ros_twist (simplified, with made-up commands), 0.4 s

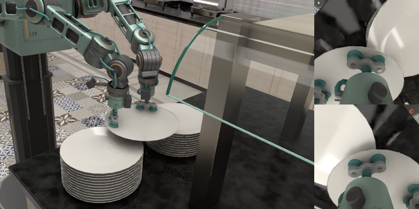R 694 -66 159, -5 -7 -100, -82 58 0, 0. L 689 87 160, -2 6 -100, 78 62 2, 0. Camera 1382 -607 657, -61 66 -44, 70 71 8

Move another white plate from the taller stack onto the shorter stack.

right_twist: {linear: {x: 0.000, y: 0.000, z: 0.000}, angular: {x: 0.00, y: 0.00, z: 0.00}}
right_gripper: {position: 0.000}
left_twist: {linear: {x: -0.001, y: 0.000, z: -0.014}, angular: {x: 0.00, y: 0.00, z: 0.00}}
left_gripper: {position: 0.000}
